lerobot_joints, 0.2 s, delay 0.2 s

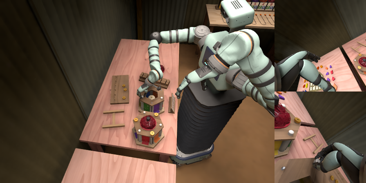R joints 77 40 -89 102 65 -83 118, 491 -71 1037, 0 0 -100, 100 -3 0, 7, tips 14 28 105, 20 48 106, 5 48 105. L joints 119 86 -68 86 141 -123 72, 421 344 1529, 0 0 -100, -100 0 0, 81, tips 13 10 103, 18 -89 104, 3 -90 105. Torso joints 409. Base. Camera 685 683 1987, -13 -64 -76, -97 24 -3
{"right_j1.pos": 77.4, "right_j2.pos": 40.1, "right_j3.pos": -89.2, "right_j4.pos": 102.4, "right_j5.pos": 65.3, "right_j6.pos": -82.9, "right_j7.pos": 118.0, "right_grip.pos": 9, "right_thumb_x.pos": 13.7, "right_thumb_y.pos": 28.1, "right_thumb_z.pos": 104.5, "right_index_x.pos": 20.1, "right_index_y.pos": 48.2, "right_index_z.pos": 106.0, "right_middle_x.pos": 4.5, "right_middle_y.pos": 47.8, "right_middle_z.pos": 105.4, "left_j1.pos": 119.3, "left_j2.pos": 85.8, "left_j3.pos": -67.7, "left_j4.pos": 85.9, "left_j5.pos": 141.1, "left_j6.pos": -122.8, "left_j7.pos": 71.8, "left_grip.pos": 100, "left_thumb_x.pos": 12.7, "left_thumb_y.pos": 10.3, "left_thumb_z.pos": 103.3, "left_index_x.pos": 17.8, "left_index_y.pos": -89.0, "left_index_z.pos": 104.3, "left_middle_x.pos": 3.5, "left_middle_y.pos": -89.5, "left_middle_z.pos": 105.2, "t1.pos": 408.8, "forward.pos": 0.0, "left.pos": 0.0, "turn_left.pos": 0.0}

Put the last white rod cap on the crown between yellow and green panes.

{"right_j1.pos": 77.3, "right_j2.pos": 40.3, "right_j3.pos": -89.2, "right_j4.pos": 102.3, "right_j5.pos": 65.1, "right_j6.pos": -82.6, "right_j7.pos": 117.7, "right_grip.pos": 0, "right_thumb_x.pos": 14.8, "right_thumb_y.pos": 38.8, "right_thumb_z.pos": 101.4, "right_index_x.pos": 18.8, "right_index_y.pos": 42.4, "right_index_z.pos": 104.2, "right_middle_x.pos": 5.1, "right_middle_y.pos": 42.4, "right_middle_z.pos": 103.3, "left_j1.pos": 119.3, "left_j2.pos": 85.8, "left_j3.pos": -67.7, "left_j4.pos": 85.9, "left_j5.pos": 141.1, "left_j6.pos": -122.8, "left_j7.pos": 71.9, "left_grip.pos": 100, "left_thumb_x.pos": 12.7, "left_thumb_y.pos": 10.3, "left_thumb_z.pos": 103.3, "left_index_x.pos": 17.8, "left_index_y.pos": -89.0, "left_index_z.pos": 104.3, "left_middle_x.pos": 3.5, "left_middle_y.pos": -89.5, "left_middle_z.pos": 105.2, "t1.pos": 408.8, "forward.pos": -0.1, "left.pos": -0.1, "turn_left.pos": 0.0}
